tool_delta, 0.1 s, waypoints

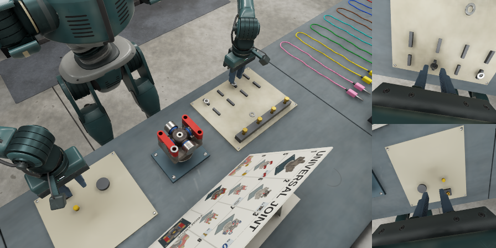R -270 599 209, 0 100 -1, -78 0 -63, 27. L 191 672 657, 1 100 1, -79 1 -61, 28. Base. Camera 716, 1 83 55, 100 -1 0

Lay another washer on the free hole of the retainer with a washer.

R500500500501500500500 L500500517502501500500 B500500500
